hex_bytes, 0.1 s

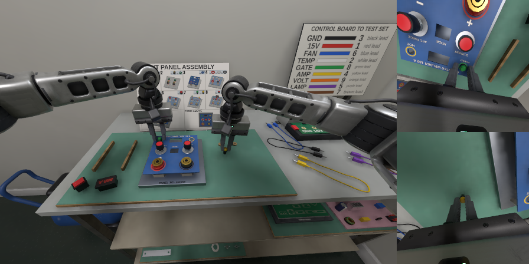R 99 330 349, 0 100 0, -99 0 11, 13. L -141 300 370, 0 100 0, -99 0 -14, 23. Base. Camera 376, 0 60 80, 100 0 0

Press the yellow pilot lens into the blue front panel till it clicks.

8007FF7A7800800800F0A80180179C800800800CB6800800800
